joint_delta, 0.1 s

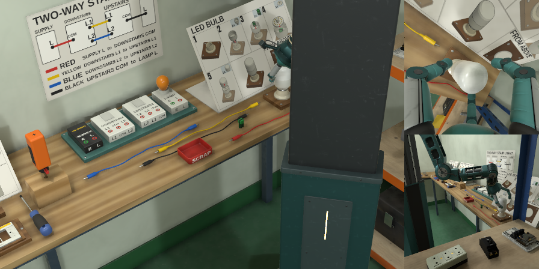R joints -18 10 87 35 -93 43, 477 209 119, 48 26 -84, 78 -57 27, 85, tips 0 -50 153, 44 26 152, -44 25 152. Torso joints 829. Base. Camera -1312 -44 1240, 76 23 -61, 25 -97 -6

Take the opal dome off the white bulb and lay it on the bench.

R500500498500502499491t500505500i497497500m503497500 B500500500
